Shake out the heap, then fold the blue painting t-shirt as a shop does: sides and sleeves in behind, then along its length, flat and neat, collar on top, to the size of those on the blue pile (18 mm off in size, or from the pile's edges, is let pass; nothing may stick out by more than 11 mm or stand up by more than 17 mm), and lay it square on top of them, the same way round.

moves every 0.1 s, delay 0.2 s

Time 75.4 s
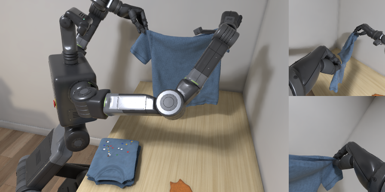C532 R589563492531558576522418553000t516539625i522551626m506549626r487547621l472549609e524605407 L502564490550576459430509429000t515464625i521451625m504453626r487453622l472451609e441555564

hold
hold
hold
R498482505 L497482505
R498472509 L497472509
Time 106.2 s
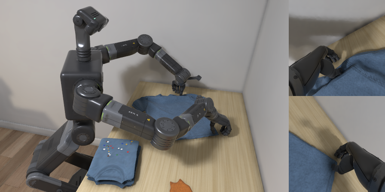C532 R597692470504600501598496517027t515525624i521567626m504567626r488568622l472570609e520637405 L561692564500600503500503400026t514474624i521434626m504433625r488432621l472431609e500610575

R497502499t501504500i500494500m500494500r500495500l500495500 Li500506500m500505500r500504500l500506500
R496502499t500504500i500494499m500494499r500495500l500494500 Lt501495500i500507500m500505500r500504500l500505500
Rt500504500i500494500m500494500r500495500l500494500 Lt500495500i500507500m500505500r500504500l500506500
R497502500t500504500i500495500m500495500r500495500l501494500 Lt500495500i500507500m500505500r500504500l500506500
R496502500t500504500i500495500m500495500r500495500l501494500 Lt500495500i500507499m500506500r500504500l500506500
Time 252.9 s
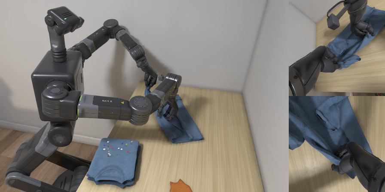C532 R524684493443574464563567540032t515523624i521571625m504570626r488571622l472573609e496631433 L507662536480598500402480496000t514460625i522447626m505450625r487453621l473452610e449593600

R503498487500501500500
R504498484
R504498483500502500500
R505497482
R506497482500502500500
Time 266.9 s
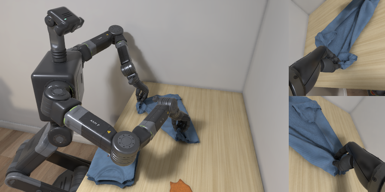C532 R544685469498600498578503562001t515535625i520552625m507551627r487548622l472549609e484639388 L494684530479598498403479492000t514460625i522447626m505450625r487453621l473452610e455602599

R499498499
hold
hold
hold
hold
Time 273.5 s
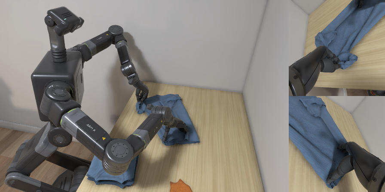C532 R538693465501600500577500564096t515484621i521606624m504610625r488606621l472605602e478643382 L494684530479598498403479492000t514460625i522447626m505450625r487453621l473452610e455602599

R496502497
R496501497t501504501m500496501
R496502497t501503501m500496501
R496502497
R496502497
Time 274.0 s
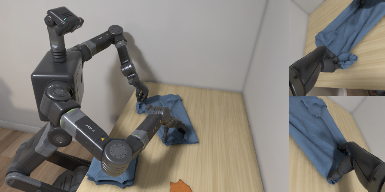C532 R536692464500600500577500564096t515489623i521606624m504607625r488606621l472605602e477643380 L494684530479598498403479492000t514460625i522447626m505450625r487453621l473452610e455602599

R496502497t501500500
R496502497t501499500
R496501497
R496501496t501498499
R496501496
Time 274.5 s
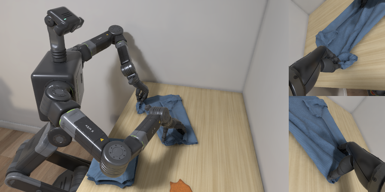C532 R535692463500600500577500564096t515490624i521606624m504606625r488606621l472605602e476642379 L494684530479598498403479492000t514460625i522447626m505450625r487453621l473452610e455602599

R496501497t500498499
R496501497m500498501
R496501497
R496501497
R496501497
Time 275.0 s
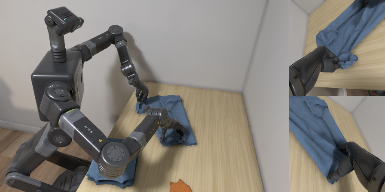C532 R534692462501600500577499564096t516488623i521606624m504607625r488606621l472605602e475642377 L494684530479598498403479492000t514460625i522447626m505450625r487453621l473452610e455602599

R496501497t500501500
hold
Rt500502500
Rm500496500
Rt500503500
hold
Rt500502501
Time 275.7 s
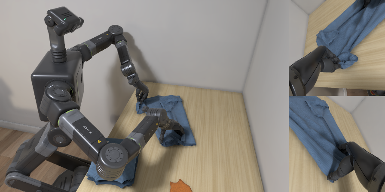C532 R533692461501600500577499564096t515492623i521606624m504606625r488606621l472605602e474642376 L494684530479598498403479492000t514460625i522447626m505450625r487453621l473452610e455602599

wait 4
Rm500497501
hold
hold
hold
Rm500498501
hold
hold
Rt501500500
hold
hold
hold
R499495500
R499491500499500501500
R499484500499500502500t500498500m500499500
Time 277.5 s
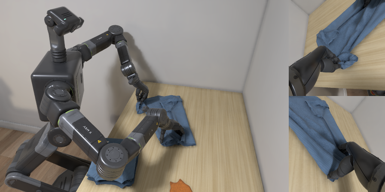C532 R533692461501600500577499564096t516492624i521606624m504606626r488606621l472605602e474642376 L494684530479598498403479492000t514460625i522447626m505450625r487453621l473452610e455602599

R499479500499500502500t499496499m500501499
R500474500498500503500m500502499
R501473498496499505500
R502472495495499506500 L499499500
R502473492494499507500t500499500
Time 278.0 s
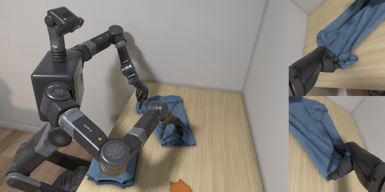C532 R533682460495600496576506564096t515489623i521606624m504606625r488607621l472605602e477637378 L494684530479598498403479492000t514460625i522447626m505450625r487453621l473452610e455602599

R502475490494498507500
R502478488495498506500
R502483489496499504500
R502487491497499503500
hold
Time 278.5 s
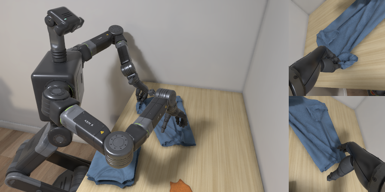C532 R534671455485598487573519565096t515488623i521606624m504606625r488607621l472605602e481630380 L494684530479598498403479492000t514460625i522447626m505450625r487453621l473452610e455602599

hold
R499499500
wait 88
R499500501499501501500t500508502i500498501m500497500r500497500l500498501
R499502503498501502500t500514501i500492501m500492500r500492500l500494503
R500503506497502504500t500516501i500488501m500488500r500488500l500492504
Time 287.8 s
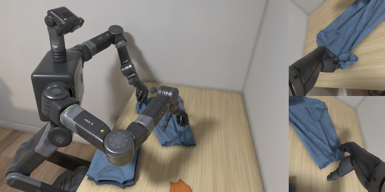C532 R534669454484598486573521565096t515488623i521606624m504606625r488606621l472605602e481630380 L494684530479598498403479492000t514460625i522447626m505450625r487453621l473452610e455602599

R500504507497503505500t500512500i500488500m500488500r500488500
R500506508496503505500t500512500i500488500m500488500r500488500l500496502
R500507509496503506500t500512500i500488500m500488500r500488500l500493503
R500507510495503506500t500512500i500488500m500488500r500488500l500489503
R500506509495503506500t500510500i500488500m500488500r500488500l500485502
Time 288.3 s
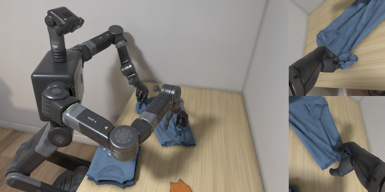C532 R534672457476595481573531561063t515510624i521587625m504588625r488588621l472595607e484630385 L494684530479598498403479492000t514460625i522447626m505450625r487453621l473452610e455602599

R500506509495503506500t500508500i500489500m500488500r500489500l500487500
R500506509495503506500t500506499i500496500m500498500r500495500l500491500
R500507509495503506500t500498500i500499500m500499500l501500500e509497519
R500507509495504506500t500498500i500499500m500499500r500498500l500497500
R500507509496504506500t501512498i500491499m500495499l500496500
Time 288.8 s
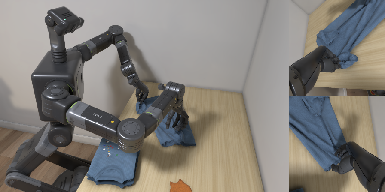C532 R534676462463589474572545553036t515523624i521573625m504574625r488573621l472577609e490629397 L494684530479598498403479492000t514460625i522447626m505450625r487453621l473452610e455602599

R500506509496503506500t500501500i500498500m500498500l500499500
R499506508496503505500t500506499i500496499m500498500l500499500
R499505508496503505500t499495501i500503500l500499500
R499504506497502504500
R500503504497501503500
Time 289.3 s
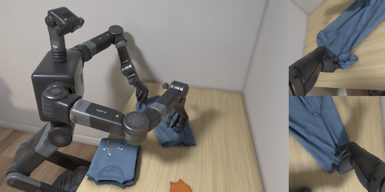C532 R534679466452583470570556544027t515527624i521568625m504570625r488571621l472574609e493629406 L494684530479598498403479492000t514460625i522447626m505450625r487453621l473452610e455602599

Rm500501500
hold
hold
R499500499
R499501499500500501500
R499503500499501502500
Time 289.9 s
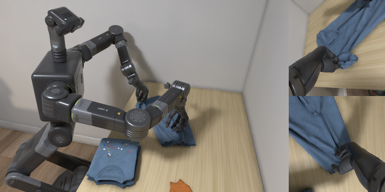C532 R534680467450581468569559542032t515523624i521570625m504571625r488571621l472573609e494629409 L494684530479598498403479492000t514460625i522447626m505450625r487453621l473452610e455602599

R499504500499501502500
R499505500499500502500
R500505499499500503500
R500505500498500503500
R499505500498500503500
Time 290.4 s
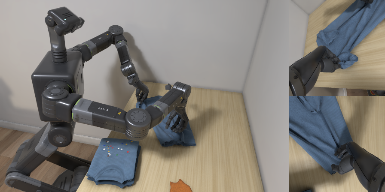C532 R534682467447578468567562541032t515523624i521570625m504571625r488571621l472573609e494630410 L494684530479598498403479492000t514460625i522447626m505450625r487453621l473452610e455602599

R499504500498501502500
R499505500498501503500
R498505500498500503500
R498505500499500503500
R497504499499500502500
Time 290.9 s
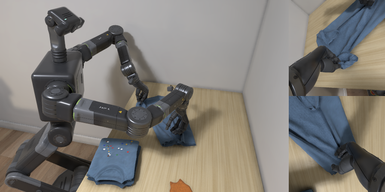C532 R534685467442574466564567538032t515523624i521570625m504571625r488571621l472573609e495631414 L494684530479598498403479492000t514460625i522447626m505450625r487453621l473452610e455602599

R496504498499500502500
R493504496
R491502495499500501500
R490501494
R491500494m500501501
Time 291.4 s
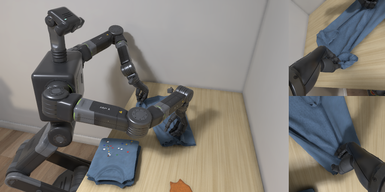C532 R532687466440572464561570537032t515523624i521570625m504570625r488571621l472573609e495633416 L494684530479598498403479492000t514460625i522447626m505450625r487453621l473452610e455602599

R491500494
R490500494
R490500493
R490500493
R491500494
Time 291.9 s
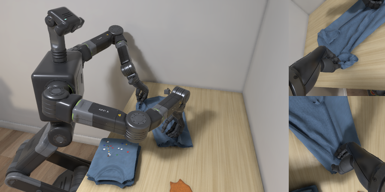C532 R528688464440571464561570537031t515523624i521570625m504570625r488571621l472573609e494634411 L494684530479598498403479492000t514460625i522447626m505450625r487453621l473452610e455602599

R491500494
R491500494m499502501
R492500494
R493500496
R495500497e499497496
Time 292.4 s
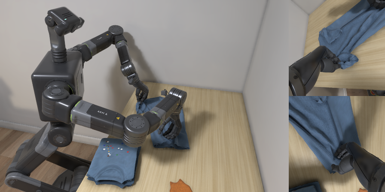C532 R524688461440571464561570537032t515523624i521570625m504570626r488571621l472573609e492634406 L494684530479598498403479492000t514460625i522447626m505450625r487453621l473452610e455602599

Rm500502500
hold
Rm501502500
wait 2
R499491499501500499500t500494500i500506500m500509500r500506500l500506500
R500482500502499497500t500488500i500512500m500517500r500512500l500511500
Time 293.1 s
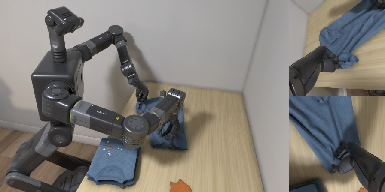C532 R523688461440571464561570537032t515523624i521570625m504570625r488571621l472573609e492634404 L494684530479598498403479492000t514460625i522447626m505450625r487453621l473452610e455602599

R502475501504497495500t500484500i500516500m500521499r500514500l500515499
R504476502506494494500t500483500i500517500m500516500r500516500l501512499
R505482504508491494500t500483500i500515500m500513500r500516500l501511497
R505489505508489494500t500486500i500510501m500509501r500513500l500509496
R506493507509487494500i500506501m500506500r500509500l499508496
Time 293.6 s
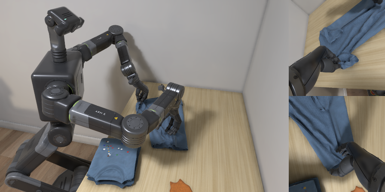C532 R524679461447578465564563544073t515504625i521591625m504594625r488590622l473591608e492630401 L494684530479598498403479492000t514460625i522447626m505450625r487453621l473452610e455602599

R507494507509487494500i500504500l499506497
R508494509509487494500l499506497
R508494510509487494500
R508495511510487494500
R508496512510487495500
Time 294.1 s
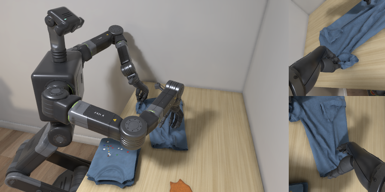C532 R529676466463587468557548567093t515493624i521600626m504601625r488602622l473597606e491631399 L494684530479598498403479492000t514460625i522447626m505450625r487453621l473452610e455602599

R510496513509487495500
R510496515509487494500
R510497516509487494500
R510497517510487494500
R511498518510488494500
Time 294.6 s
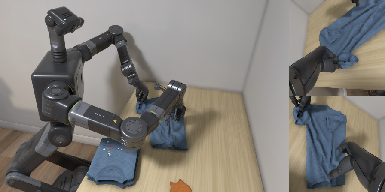C532 R534675473478595476543531585093t515493624i521601626m504601625r488602622l473598606e491632400 L494684530479598498403479492000t514460625i522447626m505450625r487453621l473452610e455602599

R512497519510488494500
R513498520509487494500
R513498521509487494500
R512499520508488495500
R512499519508490495500
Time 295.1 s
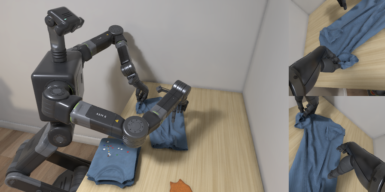C532 R541674483492599489524512596093t515493624i521601626m504601625r488602622l473598605e492635406 L494684530479598498403479492000t514460625i522447626m505450625r487453621l473452610e455602599

R509499516506492496500
R506499512504494497500
R503499506502497498500
R501499501501499499500
R499499499e500497499
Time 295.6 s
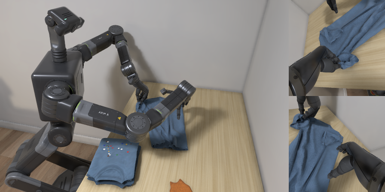C532 R547674492499600499509501600093t515493625i521601626m504601625r488602622l473598605e493637415 L494684530479598498403479492000t514460625i522447626m505450625r487453621l473452610e455602599

hold
R499498499
hold
hold
hold
hold
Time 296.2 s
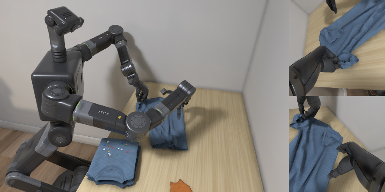C532 R547674492499600499509501600093t515493624i521601626m504601625r488602622l473599605e493636414 L494684530479598498403479492000t514460625i522447626m505450625r487453621l473452610e455602599

R500498499
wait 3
R497500494
R495502488501500499500
R494505481
R493508479501499498500
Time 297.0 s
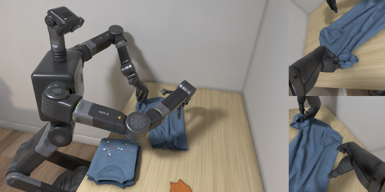C532 R547675490500600500509500600093t515493624i521601626m504601625r488602622l473599605e493637412 L494684530479598498403479492000t514460625i522447626m505450625r487453621l473452610e455602599

R493511478
R493514479501500498500
R494516483501500498500
R495517487500499497500
R497517493500499498500
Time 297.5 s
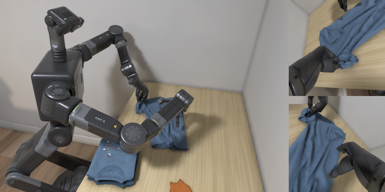C532 R544681480503600501509498600093t515493624i521601626m504601625r488602622l473599605e488642401 L494684530479598498403479492000t514460625i522447626m505450625r487453621l473452610e455602599

R498517497
R499514499
R499511499
R499505500
hold
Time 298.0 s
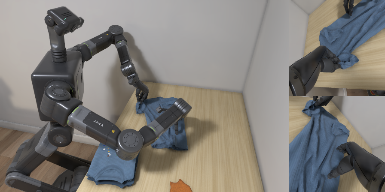C532 R543689478505600502508498600093t515493624i521601626m504601625r488602622l473599605e486646400 L494684530479598498403479492000t514460625i522447626m505450625r487453621l473452610e455602599

R499499500
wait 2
R499499500
R499500500
R499501500
hold
R499500500
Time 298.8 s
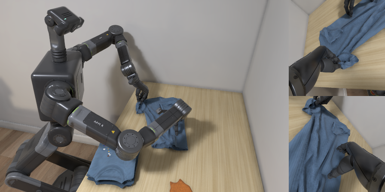C532 R543690478505600502508498600093t515493624i521601626m504601625r488602622l473599605e486647400 L494684530479598498403479492000t514460625i522447626m505450625r487453621l473452610e455602599

R499501500
hold
R499501499
hold
hold
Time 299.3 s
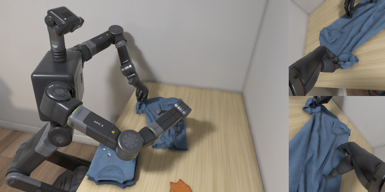C532 R543691478505600502508498600093t515493624i521601626m504601625r488602622l473599605e486647400 L494684530479598498403479492000t514460625i522447626m505450625r487453621l473452610e455602599

hold
R501499500 L500499500
R503499499 L501499500
R505499499 L502500501500501499500
R507499499t501499500 L502500501
R508499499 L503500502500502499500
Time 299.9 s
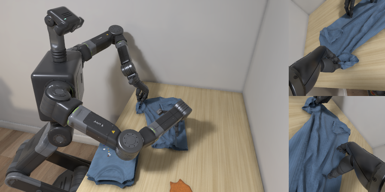C532 R544691478505600502508498600093t515493624i521601626m504601625r488602622l473599605e486647401 L494684530479598498402479492000t514460625i522447626m505450625r487453621l473452610e455602599

R509499499 L504500502500502499500
R510499499 L504500502501502499500
R510499499t499501500 L504500502501502499500
R510499498 L504500502500502499500
R510499498 L504500502500502499500
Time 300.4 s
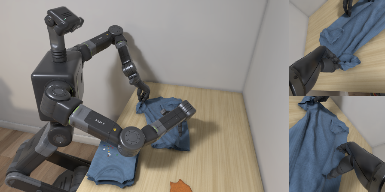C532 R549691478505600502508498600094t516492624i521601626m504601625r488602622l473599605e488646404 L496685531481598499402481495000t514460625i522447626m505450625r487453621l473452610e454602599

R509499499 L503500502500502499500
R509499499t499500500 L503500502500502499500
R509499499 L503500502
R508499499t498500500 L503500501500501499500
R506499499 L502500501500501499500
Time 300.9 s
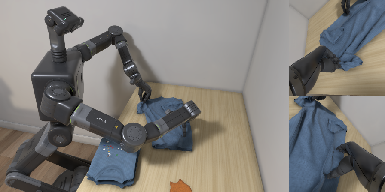C532 R554691477505600502508498600094t516492624i521601626m504601625r488602622l472599605e489645408 L498685532482598500402482499000t514460625i522447626m505450625r487453621l473452610e453603600

R504499499 L501499501
R502499499 L501499500
hold
Rt500501500 L499499499
hold
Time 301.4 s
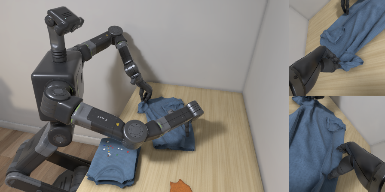C532 R557691477505600502508498600093t514493624i521601626m504601625r488602622l472599605e491644411 L500685533483599500401483500000t514460625i522447626m505450625r487453621l473452610e453603600

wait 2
R499493500500501500500t500504500i500497500m500496500r500497500l500496502
R499486500500503500500t500510500i500491500m500490500r500491500l500491504
R499480500500504500500t500512500i500489500m500488500r500489500l500489504
R499480499500505501500t500511500i500490500m500488500r500489500l500489502
R499484499501508501500t500512500i500490500m500488500r500489500l500489500
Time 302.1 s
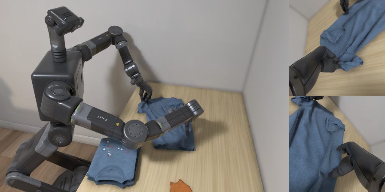C532 R557689477505600501509498600083t515498625i521596626m504597625r488598622l472595607e491643410 L500685533483599500401483500000t514460625i522447626m505450625r487453621l473452610e453603600

R498491498501511500500t500512500i500490500m500488500r500489500l500496500
R496495498501512500500t500504500i500490500m500495500r500494500l500496500
R495495497501512500500t500502500i500496500m500496500r500495500
R493495496501512500500t500499500m500499500r500496500e495499483
R492496495501512500500t501514498i500493499m500495499
